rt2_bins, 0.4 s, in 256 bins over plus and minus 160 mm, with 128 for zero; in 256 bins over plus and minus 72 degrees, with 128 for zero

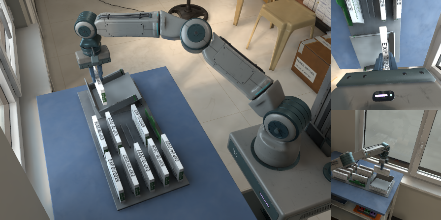R 568 -445 171, 0 0 -100, 100 5 0, 15. Base. Camera 648 541 976, -23 -66 -71, -94 34 0

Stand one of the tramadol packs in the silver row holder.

0 135 108 111 128 128 128 230 128 128 128
